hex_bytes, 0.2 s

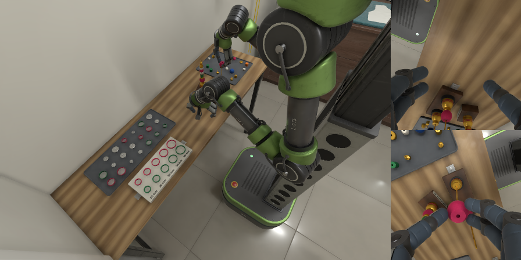R 83 604 812, 0 100 0, 60 0 -80, 21, tips 0 -18 145, 12 20 146, -12 20 147. L -20 694 574, 6 96 27, -97 0 24, 71, tips 0 45 145, 12 -43 146, -12 -43 147. Base. Camera 1629, -7 82 56, 100 8 0

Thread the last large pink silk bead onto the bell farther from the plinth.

7FC7F98DD800800800F368008008008008008008008008008008008008008008006E7800800800800800800800800800800800800
